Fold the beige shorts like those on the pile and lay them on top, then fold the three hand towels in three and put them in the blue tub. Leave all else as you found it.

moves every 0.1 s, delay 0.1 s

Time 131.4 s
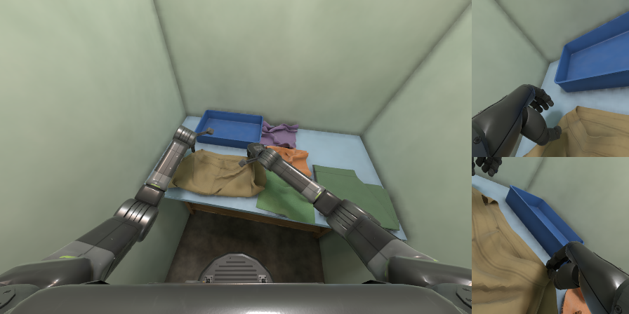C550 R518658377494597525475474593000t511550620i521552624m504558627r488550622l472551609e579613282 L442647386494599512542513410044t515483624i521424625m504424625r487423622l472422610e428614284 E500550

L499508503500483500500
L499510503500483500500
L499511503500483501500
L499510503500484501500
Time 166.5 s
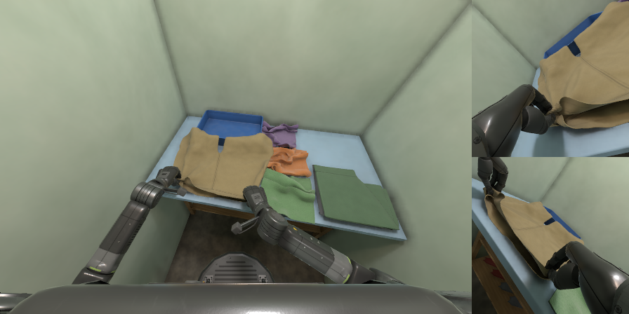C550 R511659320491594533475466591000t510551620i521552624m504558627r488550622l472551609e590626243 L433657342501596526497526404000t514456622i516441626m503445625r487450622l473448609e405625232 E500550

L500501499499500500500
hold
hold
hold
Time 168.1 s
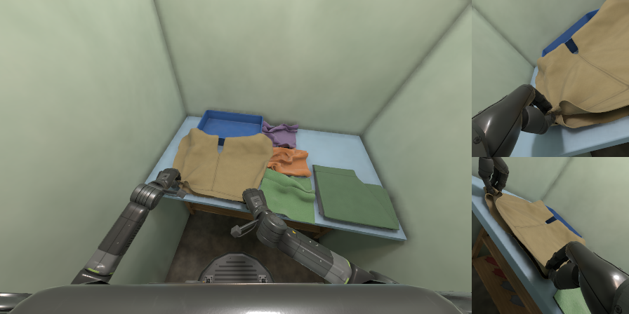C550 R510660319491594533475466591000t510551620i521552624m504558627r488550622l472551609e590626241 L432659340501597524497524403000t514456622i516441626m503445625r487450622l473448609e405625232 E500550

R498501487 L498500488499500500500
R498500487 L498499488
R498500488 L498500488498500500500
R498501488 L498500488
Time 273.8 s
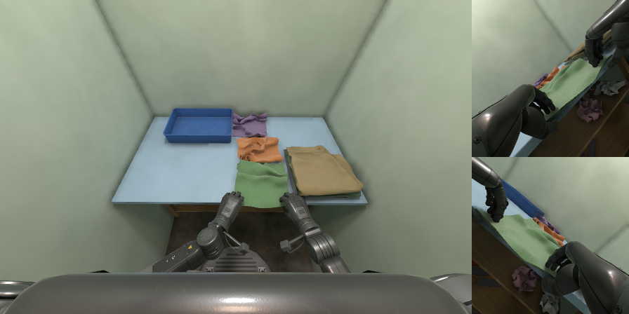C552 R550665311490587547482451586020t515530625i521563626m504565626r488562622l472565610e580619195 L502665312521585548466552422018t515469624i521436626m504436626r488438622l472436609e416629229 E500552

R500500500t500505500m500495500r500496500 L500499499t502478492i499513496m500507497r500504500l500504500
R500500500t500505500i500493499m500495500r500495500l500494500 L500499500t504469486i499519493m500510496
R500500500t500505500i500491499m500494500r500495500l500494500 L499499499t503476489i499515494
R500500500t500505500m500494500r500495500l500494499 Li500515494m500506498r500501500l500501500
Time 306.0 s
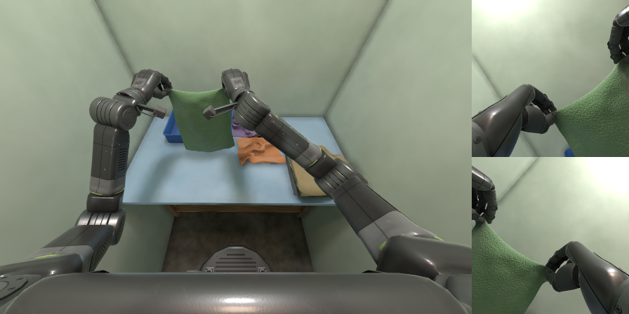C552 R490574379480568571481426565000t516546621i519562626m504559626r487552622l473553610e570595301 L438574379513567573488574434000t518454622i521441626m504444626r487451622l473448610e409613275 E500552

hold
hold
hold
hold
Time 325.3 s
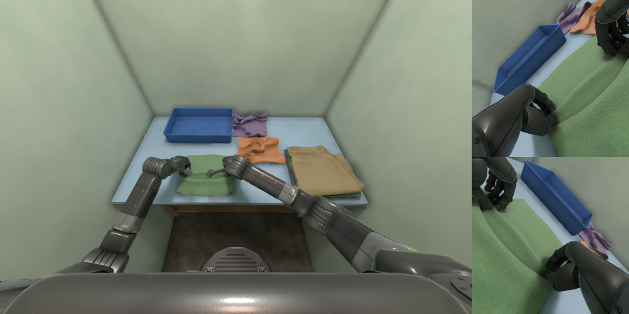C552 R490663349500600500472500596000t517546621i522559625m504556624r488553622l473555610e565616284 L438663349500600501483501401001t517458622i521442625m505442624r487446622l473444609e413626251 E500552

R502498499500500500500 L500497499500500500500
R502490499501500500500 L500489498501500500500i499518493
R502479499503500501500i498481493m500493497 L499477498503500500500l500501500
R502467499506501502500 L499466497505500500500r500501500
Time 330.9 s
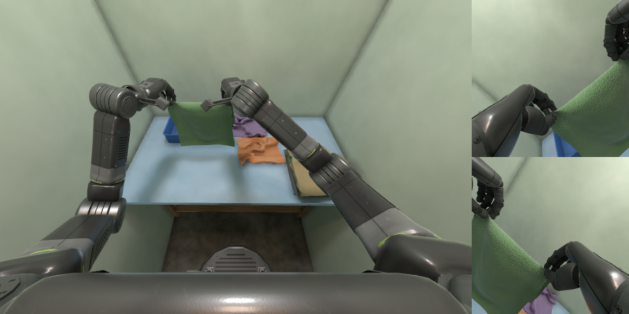C552 R491584376487587547476451584000t518546621i522560626m504555624r488551622l473553610e566593303 L438584376508587548485549414000t517456622i523442625m504442625r487448622l473446609e409608281 E500552

hold
hold
hold
hold
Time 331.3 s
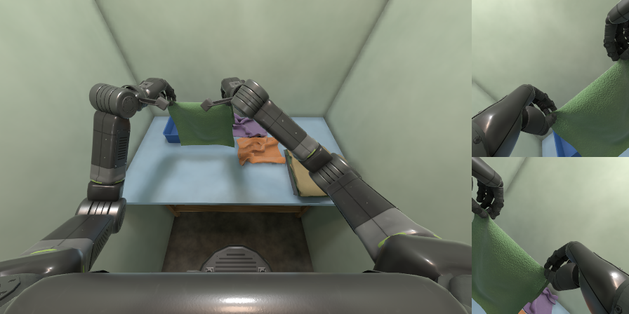C552 R491584376487587547476451584000t518546621i522560626m504555624r488551622l473553610e566593303 L438584376508587548485549414000t517456622i523442625m504442625r487448622l473446609e409608281 E500552

hold
hold
hold
hold
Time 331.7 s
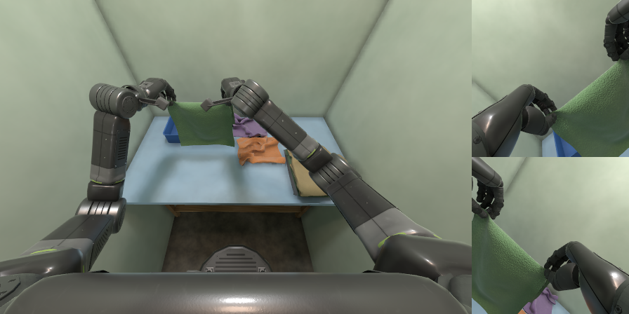C552 R491584376487587547476451584000t518546621i522560626m504555624r488551622l473553610e566593303 L438584376508587548485549414000t517456622i523442625m504442625r487448622l473446609e409608281 E500552

hold
hold
hold
hold
hold
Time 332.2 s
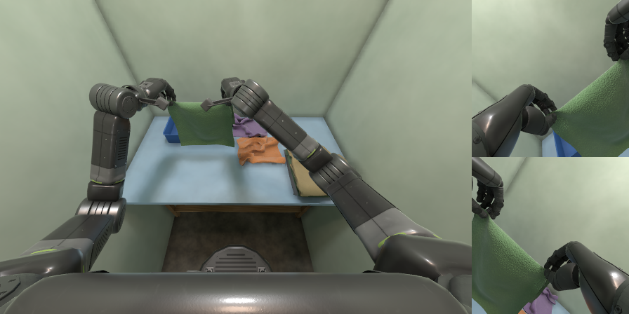C552 R491584376487587547476451584000t518546621i522560626m504555624r488551622l473553610e566593303 L438584376508587548485549414000t517456622i523442625m504442625r487448622l473446609e409608281 E500552

hold
B502501500
B510505500
L501499500 B522512500
R499501503500500500500 B535518500
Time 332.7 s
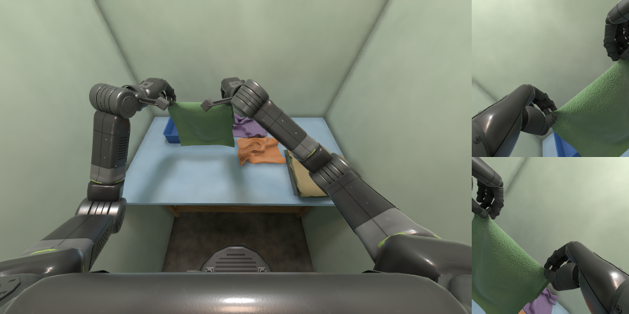C552 R490584377486587548476451584000t518546621i522560626m504555624r488551622l473553610e565593305 L438583377508587549485549414000t517456622i523442625m504442625r487448622l473446609e409609282 E500552

B545523500
R497503506 B549525500
B547524500
B540521500
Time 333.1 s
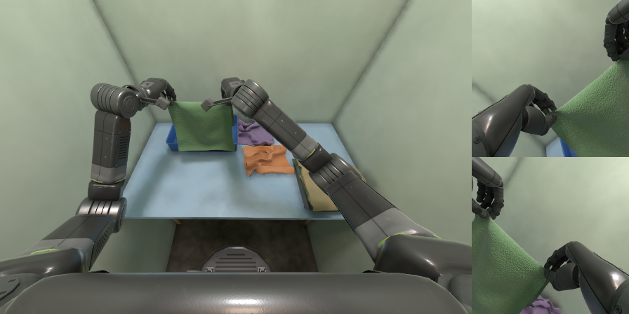C552 R491584377487587547476451584000t518546621i522560626m504555624r488551622l473553610e566593303 L438584377508587548485549414000t517456622i523442625m504442625r487448622l473446609e409608281 E500552

B528515500
B515508500
hold
hold
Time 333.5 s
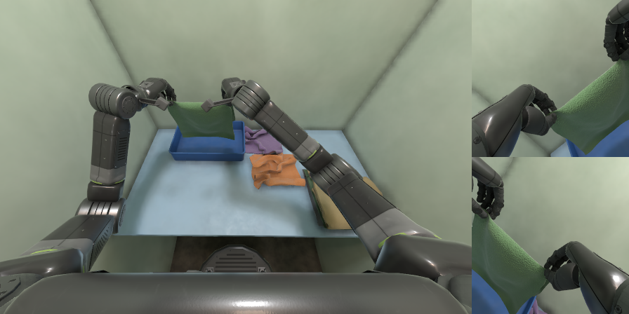C553 R491584375487587547476451584000t518546621i522560626m504555624r488551622l473553610e568593301 L439584375508587548485549414000t517456622i523442625m504442625r487448622l473446609e411608278 E500552

hold
hold
L498501504500500500500
hold
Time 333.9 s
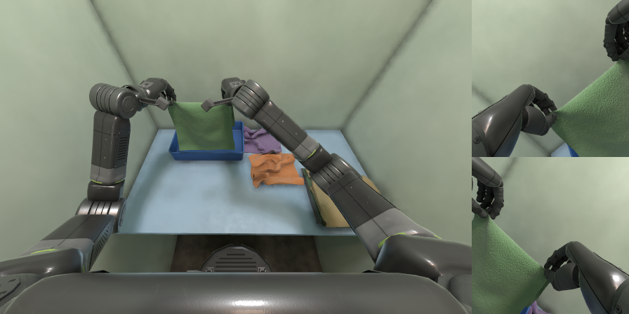C552 R491584377486587548476451584000t518546621i522560626m504555624r488551622l473553610e565593304 L438584376508587549485549414000t517456622i523442625m504442625r487448622l473446609e409608282 E500552

hold
hold
hold
hold
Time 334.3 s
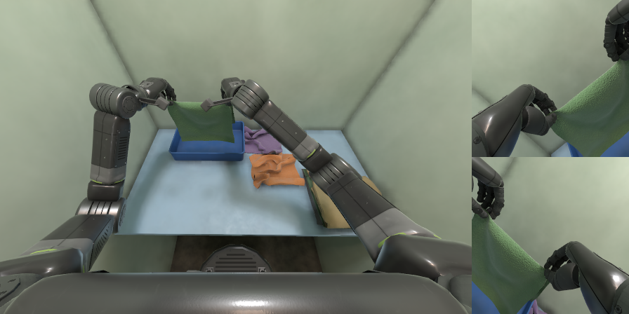C552 R491584376487587547476451584000t518546621i522560626m504555624r488551622l473553610e566593303 L438584376508587549485549414000t517456622i523442625m504442625r487448622l473446609e409608281 E500552

hold
hold
hold
hold
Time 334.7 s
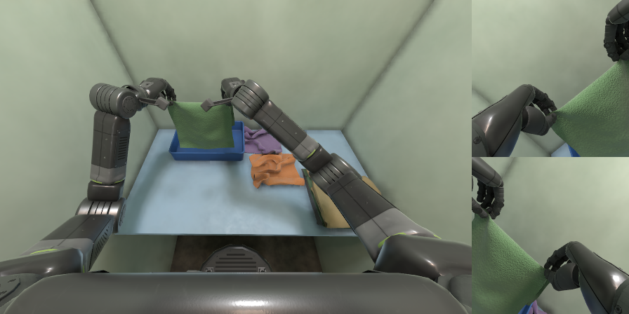C552 R491584376487587547476451584000t518546621i522560626m504555624r488551622l473553610e566593303 L438584376508587549485549414000t517456622i523442625m504442625r487448622l473446609e409608281 E500552

hold
R501498503 L501498503
R501498509 L501498509
R501498517 L501498517
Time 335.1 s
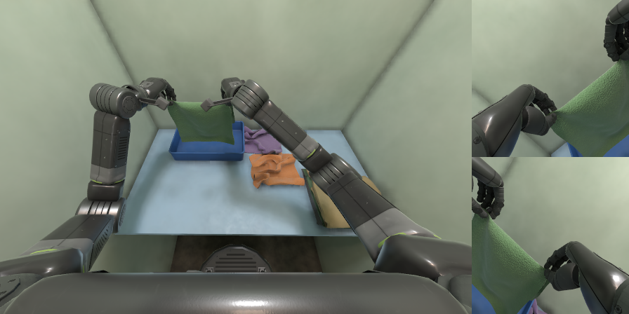C552 R491584377487587547476451584000t518546621i522560626m504555624r488551622l473553610e565593303 L438584377508587549485549414000t517456622i523442625m504442625r487448622l473446609e409608281 E500552

R501498522 L501498522
R501498525 L501498524
R501497524 L501497524501500500500
R501497524 L500497524
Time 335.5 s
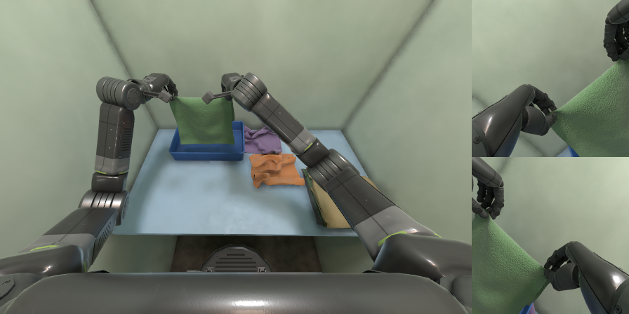C552 R490584385487587547476451584000t518546621i522560626m504555624r488551622l473553610e563590305 L438584385508587548485549414000t517456622i523442625m504442625r487448622l473446609e411605286 E500552

R501497524 L500497524
R501497524 L500497524
R501497523 L501497523
R501497521 L501498521
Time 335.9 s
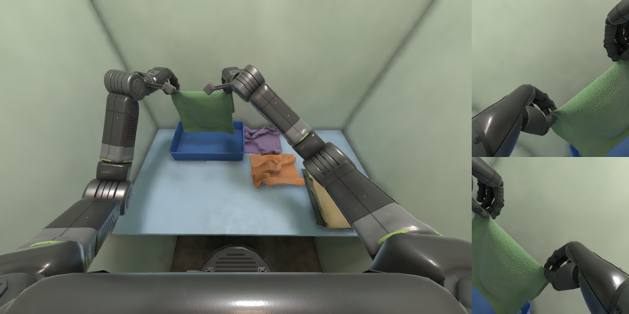C552 R490583395487587547476451584000t518546621i522560626m504555624r488551622l473553610e560586307 L438583395508587549485549414000t517456622i523442625m504442625r487448622l473446609e414601291 E500552

R501498518501500501500 L501497518
R501498514 L500497514501500500500
R501498509501500500500 L501497509
R501497504 L501499504
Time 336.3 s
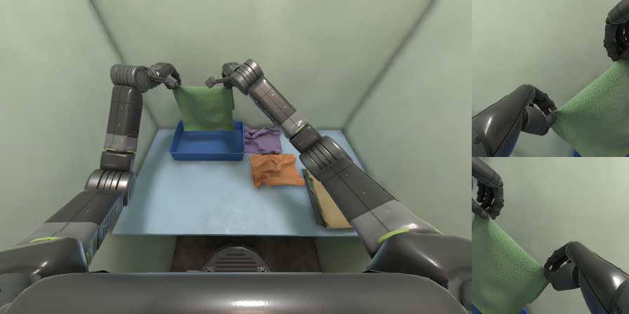C552 R490583403486587547476451584000t518546621i522560626m504555624r488551622l473553610e556582309 L438583403508587549485550414000t517456622i523442626m504442625r487448622l473446609e416596295 E500552

hold
hold
hold
hold
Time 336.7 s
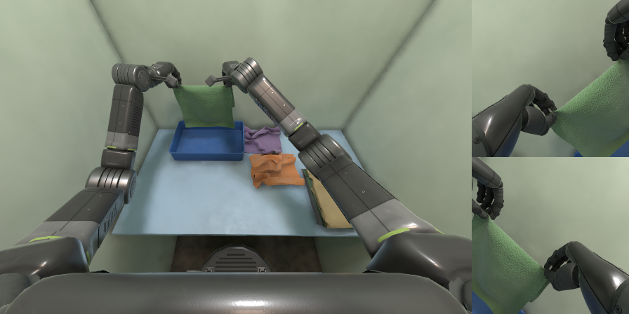C552 R490583404486587548476450583000t518546621i522560626m504555624r488551622l473553610e556581309 L438583404509587549485550415000t517456622i523442626m504442625r487448622l473446609e417596296 E500552

hold
L501498498
R502499498
hold
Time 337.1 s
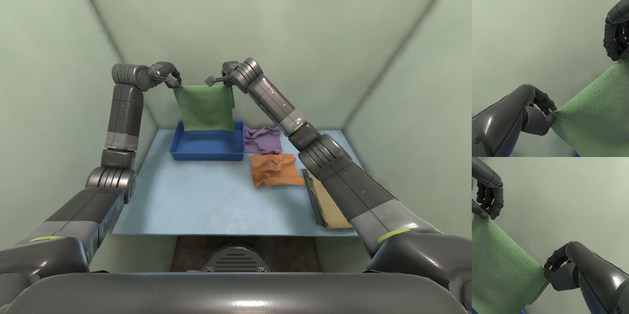C552 R490583404486587548476450583000t518546621i522560626m504555624r488551622l473553610e556581309 L438583404509587549485550415000t517456622i523442626m504442625r487448622l473446609e417596296 E500552

hold
hold
hold
hold
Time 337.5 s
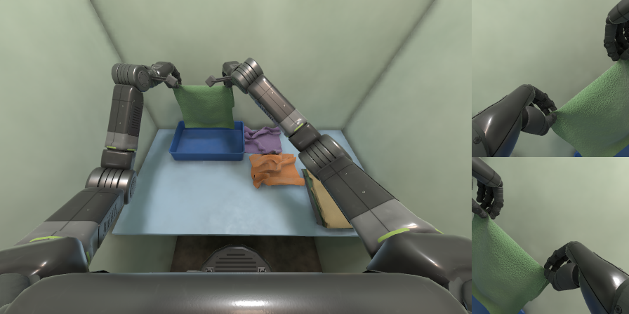C552 R490583404486587548476450583000t518546621i522560626m504555624r488551622l473553610e556581309 L438583404509587549485550415000t517456622i523442626m504442625r487448622l473446609e417596296 E500552

hold
hold
hold
hold
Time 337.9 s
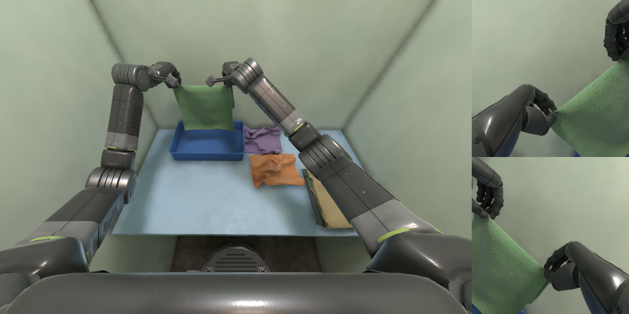C552 R490583404486587548476450583000t518546621i522560626m504555624r488551622l473553610e556581309 L438583404509587549485550415000t517456622i523442626m504442625r487448622l473446609e417596296 E500552

hold
hold
hold
hold
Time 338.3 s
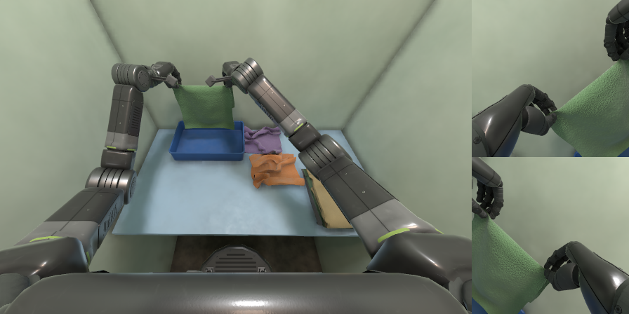C552 R490583404486587548476450583000t518546621i522560626m504555624r488551622l473553610e556581309 L438583404509587549485550415000t517456622i523442626m504442625r487448622l473446609e417596296 E500552

hold
hold
hold
hold
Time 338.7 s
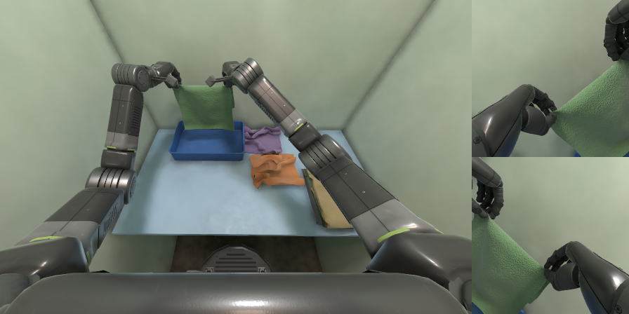C552 R490583404486587548476450583000t518546621i522560626m504555624r488551622l473553610e556581309 L438583404509587549485550415000t517456622i523442625m504442625r487448622l473446609e417596296 E500552

hold
hold
hold
R501502499e497506499 L501502499e501503501
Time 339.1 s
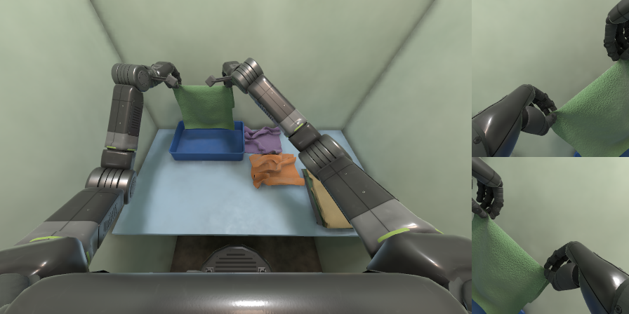C552 R490583404486587548476450583000t518546621i522560626m504555624r488551622l473553610e556581309 L438583404509587549485550415000t517456622i523442625m504442625r487448622l473446609e417596296 E500552

R501510499e491519497 L501510499e500511501
R501521498e487532496 L501520499e499519501
R501527499e486538495 L501526499e498524500
R501528499e486538495 L501527499e498526500
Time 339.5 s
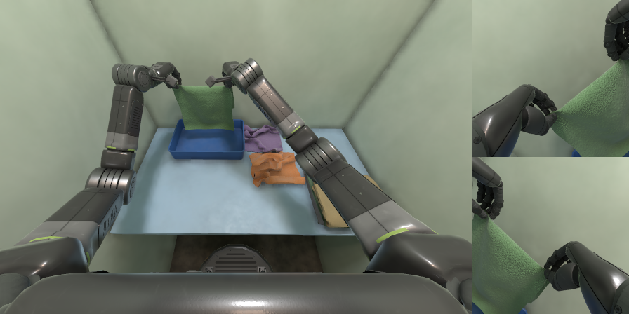C552 R490583404486587548476450583000t518546621i522560626m504555624r488551622l473553610e553584308 L438583404508587549485550415000t517456622i523442625m504442625r487448622l473446609e416596296 E500552

R501525499e487535496 L501525499e499525501
R502521499e489531498 L501521499e499523502
R502516499e489528499 L501515498e498521503
R501508498e488523500 L501508498e497516505
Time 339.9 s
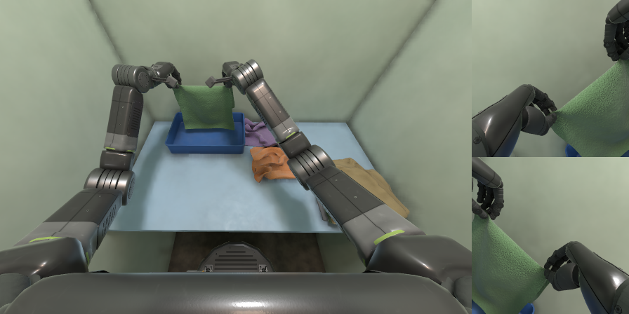C553 R490585402486587548476450583000t517546621i522560626m504555624r488551622l473553610e549589304 L438585402509587549485550415000t517456622i523442625m504442625r487448622l473446609e416597294 E500552

Re491512500 L501501498
hold
hold
hold
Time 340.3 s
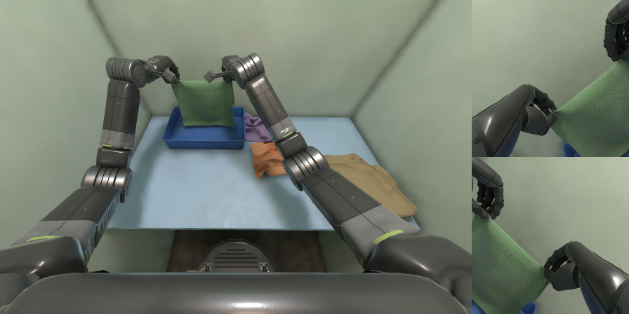C554 R490581401486587548476450583000t517546621i522560626m504555624r488551622l473553610e546590303 L438581401509587549485550415000t517456622i523442625m504442625r487448622l473446609e415596294 E500552

hold
hold
hold
hold
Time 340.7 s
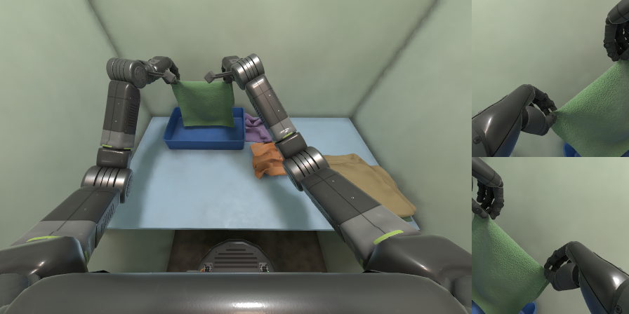C554 R490582401486587548476450583000t517546621i522560626m504555624r488551622l473553610e545590303 L438582401509587549485550415000t517456622i523442625m504442625r487448622l473446609e415596294 E500552

hold
R502503497499500500500 L501503497499500500500
R502508495498500500500e506502500 L501508495498500500500
R501514491497500500500e512503499 L501514491497500501500
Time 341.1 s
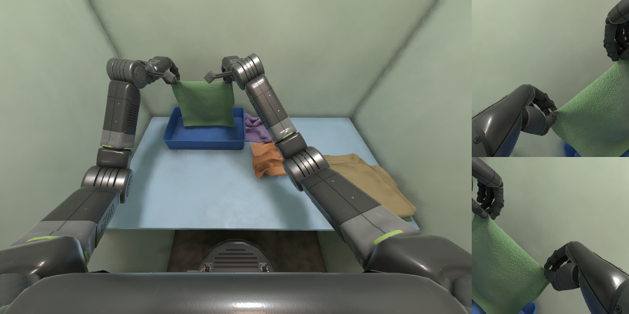C554 R490582401486587548476450583000t517546621i522560626m504555624r488551622l473553610e545590303 L438582401509587549485550414000t517456622i523442625m504442625r487448622l473446609e415596294 E500552

R501517488497500499500e515504499 L501517488497500501500
R501519485497500499500e515506498 L501518485497500501500
R501519483497500499500e512509496 L501518483497500501500
R501517482497500500500 L501517482497500501500
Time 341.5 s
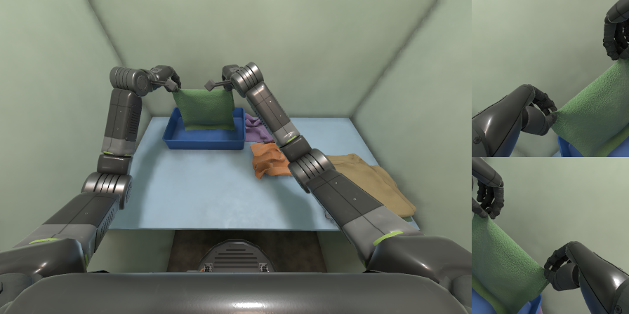C554 R490589397487589544475454585000t517546621i522560626m504555624r488551622l473553610e551592302 L438589397508589545485546413000t517456622i523442625m504442625r487448622l473446609e414600290 E500552

R501516481497499500500 L501517481497500500500
R501517481497500499500e510510494 L501517481497500500500
R501517481497500499500e514506496 L501516481497500500500
R501517481496500499500e512506495 L501516481496500501500
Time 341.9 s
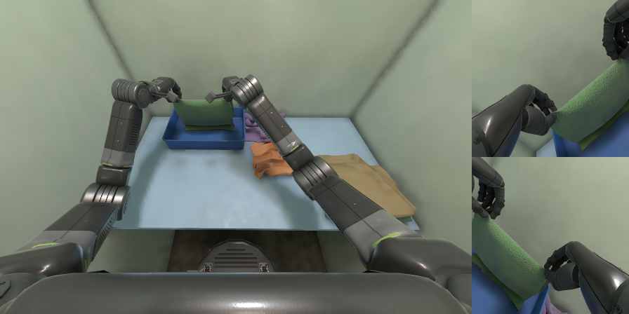C554 R490596390488590541475457587000t517546621i522560626m504555624r488551622l473553610e554597300 L438596390507591542485543411000t517457622i523442625m504442625r487448622l473446609e412605285 E500552

R501517481496500499500 L501517481496500501500
R501517481496500499500 L501517481496500501500
R501516482496500499500 L501516482496500501500
R501515484496500499500 L501514483496500501500
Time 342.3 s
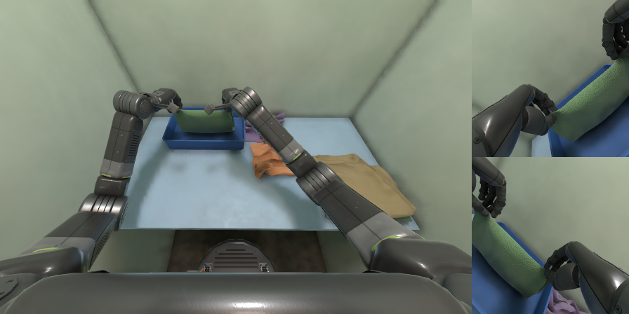C554 R490604382489592537474462589000t517546621i522560626m504555624r488551622l473553610e558600297 L438604382506593537484538409000t517457622i523442625m504442625r487448622l473446609e410609279 E500552

R501513486496500499500 L501513485496500501500
R501510489497500499500 L501510489
R501506491 L501506492498500500500
L501502495
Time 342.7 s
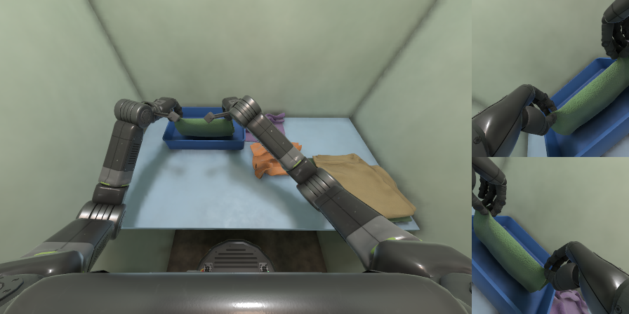C554 R490609377490594532474467591000t517546621i522560626m504555624r488551622l473553610e558604295 L438609377505594533484533407000t517457622i523442625m504442625r487448622l473446609e409612275 E500552

R501501497499500500500
R501499499 L501499499
hold
hold
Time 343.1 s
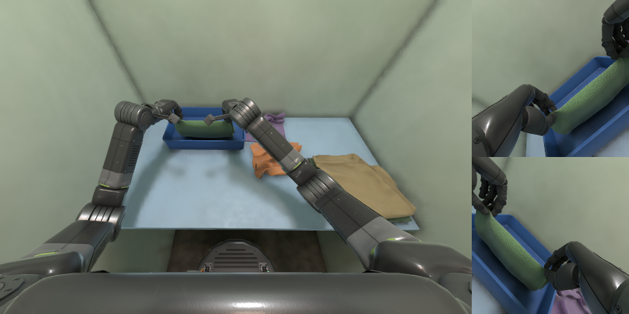C554 R490610376491595531474468591000t517546621i522560626m504555624r488551622l473553610e559604294 L438610376506595532484532407000t517457622i523442625m504442625r487448622l473446609e409612274 E500552

hold
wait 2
R501494501501500500500 L501494501501500500500
R501488504502500500500 L501488504502500500500
R501480509504500501500 L501480509503500500500
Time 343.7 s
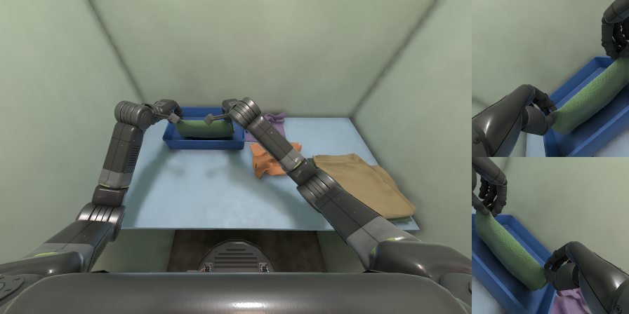C554 R490610376491595531474468591000t517546621i522560626m504555624r488551622l473553610e558604294 L438610376506594532484533407000t517457622i523442625m504442625r487448622l473446609e409612274 E500552

R501475512505500501500 L500475512504500500500
R501473514505500501500 L501473514505500500500
R501473514505500501500 L501473514505500499500
R501473515504500501500 L501473515505500499500
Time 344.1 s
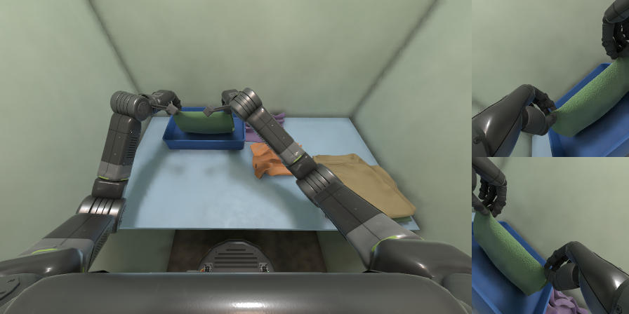C554 R490601381490593536474462589000t517546621i522560626m504555624r488551622l473553610e557600297 L438601381506593537484537409000t517457622i523442625m504442625r487448622l473446609e409608279 E500552

R501474515504500501500 L501474516505500499500
R501474516504500501500 L501474517505500500500
R501474517504500502500 L501474517504500500500
R502473518504500502500e498481511 L501473518504500500500
